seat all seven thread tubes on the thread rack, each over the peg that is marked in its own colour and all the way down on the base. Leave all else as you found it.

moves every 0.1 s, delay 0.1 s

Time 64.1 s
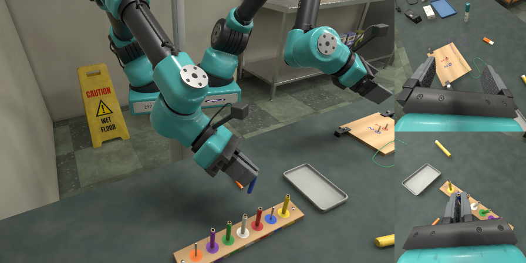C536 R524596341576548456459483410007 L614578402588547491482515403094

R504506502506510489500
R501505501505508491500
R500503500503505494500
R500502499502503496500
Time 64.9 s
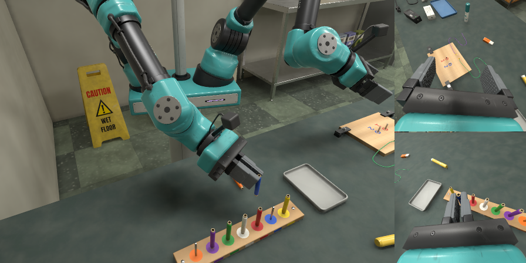C536 R526598342575539447443499418007 L614578402588547491482515403094

hold
hold
R510501495
R519501489
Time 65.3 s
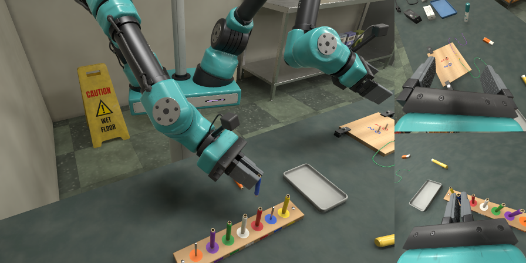C536 R526598341576539447443500418007 L614578402588547491482515403094

R519502489
R513503491
R508503495
R504503498
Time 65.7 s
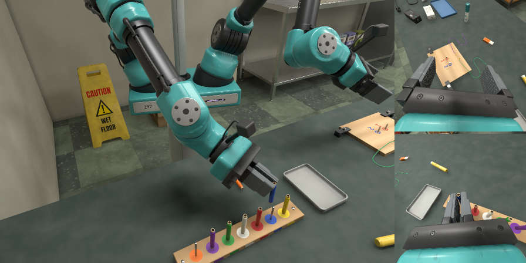C536 R533599337576539448443500418007 L614578402588547491482515403094

R501502499
R500503500
R500504500
R500505500
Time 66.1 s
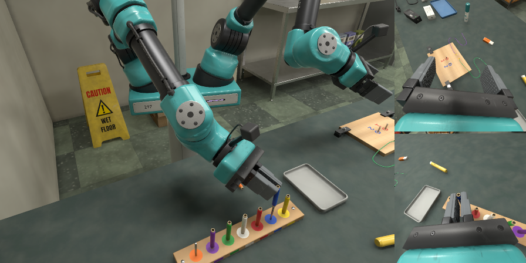C536 R534601336576539447443500418007 L614578402588547491482515403094

hold
hold
hold
R500508500
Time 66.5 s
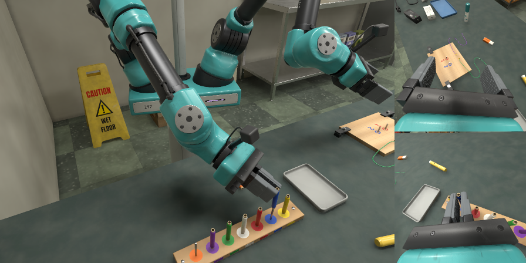C536 R534602336576539447443500418007 L614578402588547491482515403094

R500516500
R500519500 L500500500
R500517500
R500513500
